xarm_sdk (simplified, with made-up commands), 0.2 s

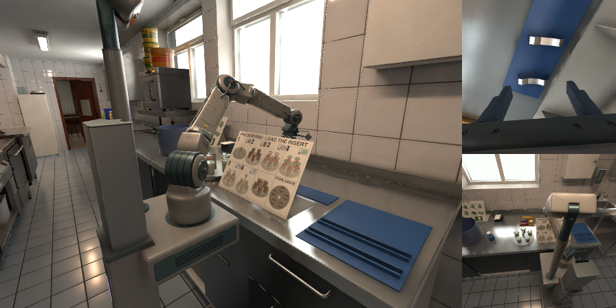R 597 28 114, -13 5 -99, -86 -50 9, 81. Base. Camera -233 -610 429, 59 76 -25, 78 -62 -3
arm.set_servo_cartesian([597.3, 27.9, 114.3, 174.7, 6.2, -60.2])
arm.set_gripper_position(624)
base.move(0.0, 0.0, 0.0)

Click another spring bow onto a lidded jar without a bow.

arm.set_servo_cartesian([600.3, -18.1, 89.2, 174.8, 5.5, -68.2])
base.move(0.0, 0.1, 0.0)
